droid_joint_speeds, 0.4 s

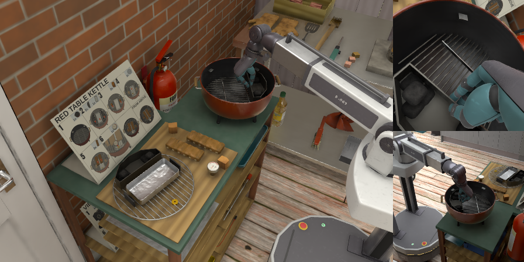R joints 25 96 138 13 -89 -58, 616 -233 1030, -33 -20 -92, 76 51 -39, 0, tips 15 40 122, 23 54 121, 5 53 122, -8 29 64, -17 31 56. Torso joints 697. Base. Camera 315 977 1981, 29 -64 -71, -91 -42 1

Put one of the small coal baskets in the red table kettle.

[0.01, -0.08, 0.001, -0.01, 0.03, 0.00, 1.00, 0.000, 0.000, 0.000, 0.000, 0.000, 0.000, 0.000, 0.000, 0.000, 0.000, 0.000, 0.000, 0.000, 0.000, 0.000, 0.000, 0.000, 0.000, 0.000]
